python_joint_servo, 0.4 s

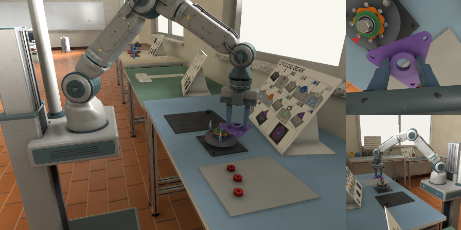R joints 18 37 -18 88 12 57 -91, 552 -281 117, 0 0 -100, 79 -62 0, 41. Torso joints 487. Base. Camera 150 -957 441, 24 90 -36, 96 -26 -1
arm.servo_j([0.309, 0.646, -0.308, 1.530, 0.216, 0.996, -1.583])
arm.gripper.move(0.041)
torso.move(0.487)
base.move(0.000, 0.000, 0.000)

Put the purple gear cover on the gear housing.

arm.servo_j([0.157, 0.546, -0.324, 1.708, 0.206, 0.920, -1.352])
arm.gripper.move(0.031)
